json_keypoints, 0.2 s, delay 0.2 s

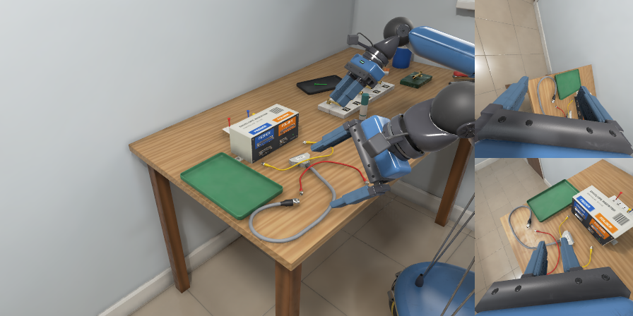R 492 -188 216, 65 29 -71, 40 -91 0, 28. L 560 250 282, 71 -23 -67, 30 -76 58, 94. Base. Camera 638 794 681, 12 -82 -56, -99 -11 -6
{"right": {"points": [414.5, -221.9, 301.2, 482.4, -165.4, 216.5, 502.0, -209.6, 216.5]}, "left": {"points": [475.0, 277.6, 361.5, 576.8, 206.3, 314.5, 543.1, 293.0, 248.5]}, "base": [0.0, 0.0, 0.000]}

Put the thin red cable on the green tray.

{"right": {"points": [414.8, -221.8, 263.9, 482.7, -165.3, 179.1, 502.2, -209.6, 179.1]}, "left": {"points": [474.9, 277.6, 324.2, 576.7, 206.3, 277.1, 543.0, 293.0, 211.1]}, "base": [-0.1, -0.1, 0.000]}
